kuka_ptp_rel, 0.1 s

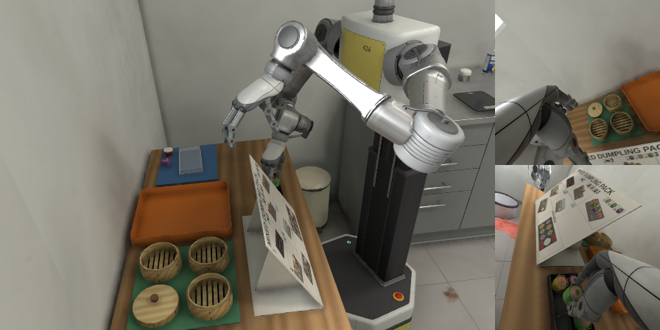R joints 16 35 -64 130 2 -76 46, 419 -55 931, 1 0 -100, 85 53 1, 19, tips 15 26 134, 17 73 135, 7 48 68, -11 47 60. L joints 63 64 -35 124 64 -98 63, 624 258 1329, 0 0 -100, -100 0 0, 104, tips 9 10 133, 25 -112 135, 7 -113 135, -11 -113 131. Torso joints 890. Base. Camera 921 1012 1769, -29 -79 -55, -92 38 -6

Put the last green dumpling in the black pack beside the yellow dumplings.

R: PTP_REL {A1 -0.02, A2 -0.11, A3 -0.05, A4 -0.09, A5 -0.09, A6 -0.01, A7 0.00}
R: GRIP(3.7)
L: PTP_REL {A1 0.02, A2 0.02, A3 0.03, A4 -0.04, A5 0.05, A6 0.00, A7 -0.04}
